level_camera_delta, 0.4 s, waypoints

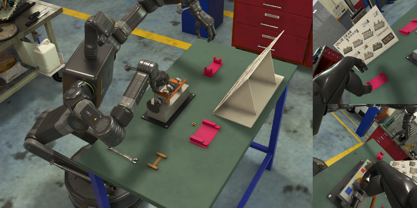R -81 1130 1364, -1 100 -1, 37 1 93, 1, tips 15 35 123, 16 58 125, 6 44 70, -10 40 62, -21 40 55. L 165 1057 1663, 0 100 0, -82 0 58, 46, tips 14 -16 125, 24 -76 125, 6 -77 125, -10 -40 66, -21 -39 59. Camera 2119, -5 67 74, 100 7 0

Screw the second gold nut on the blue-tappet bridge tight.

R499500500500596500499t502512496i502488495m500500496r500501496l500500497 L500500500500500500501t500500499i500500500m500500500r500500499l500500500
